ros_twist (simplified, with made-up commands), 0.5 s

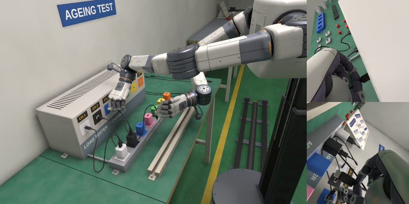R 526 126 146, 98 -16 -11, 16 99 0, 0, tips 17 37 107, 19 52 109, 7 45 62, -10 44 55, -22 42 51. L 704 110 127, 11 3 -99, -30 -95 -6, 0, tips 17 -40 106, 19 -54 108, 7 -45 62, -11 -43 56, -22 -42 51. Base. Camera 397 874 608, 15 -86 -49, -99 -14 -7

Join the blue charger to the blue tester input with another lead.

right_twist: {linear: {x: 0.000, y: 0.000, z: 0.000}, angular: {x: 0.00, y: 0.00, z: 0.00}}
right_gripper: {position: 0.000}
right_thumb: {thumb_x: 0.000, thumb_y: 0.000, thumb_z: 0.000}
right_index: {index_x: 0.000, index_y: 0.000, index_z: 0.000}
right_middle: {middle_x: 0.000, middle_y: 0.000, middle_z: 0.000}
right_ring: {ring_x: 0.000, ring_y: 0.000, ring_z: 0.000}
right_little: {little_x: 0.000, little_y: 0.000, little_z: 0.000}
left_twist: {linear: {x: 0.014, y: -0.006, z: 0.001}, angular: {x: -0.01, y: 0.01, z: 0.02}}
left_gripper: {position: 0.000}
left_thumb: {thumb_x: 0.000, thumb_y: 0.000, thumb_z: 0.000}
left_index: {index_x: 0.000, index_y: 0.000, index_z: 0.000}
left_middle: {middle_x: 0.000, middle_y: 0.000, middle_z: 0.000}
left_ring: {ring_x: 0.000, ring_y: 0.000, ring_z: 0.000}
left_little: {little_x: 0.000, little_y: 0.000, little_z: 0.000}
cmd_vel: {linear: {x: 0.000, y: 0.000}, angular: {z: 0.000}}
